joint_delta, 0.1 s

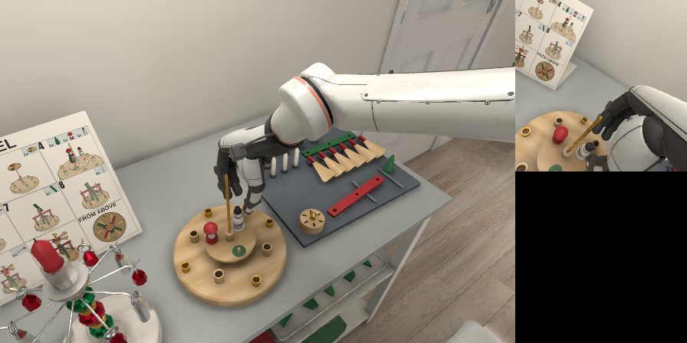R joints -18 -1 111 -16 42 11, 586 196 148, -7 12 -99, 100 4 -7, 36, tips 21 38 177, 34 95 178, 9 95 178, -14 57 93, -30 55 84. Torso joints 395. Base. Camera 188 417 644, 61 -40 -68, -55 -84 1

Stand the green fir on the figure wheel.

R527472503469534529501t500500500i500500500m500500500r500500500l500500500 B500500500
